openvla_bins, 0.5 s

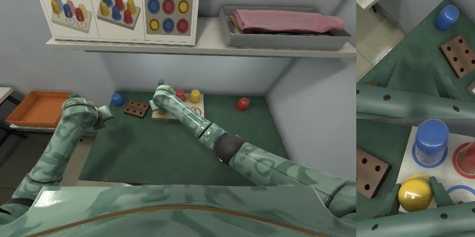R -90 -66 691, -19 6 98, 92 -33 20, 52. L -331 4 570, -24 9 97, 87 -42 25, 70. Base. Head 0 58. Camera 605, 0 -53 -85

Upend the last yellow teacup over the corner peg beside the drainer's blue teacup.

127 128 127 128 128 128 161 128 128 128 128 128 128 163 128 128 128 128 128
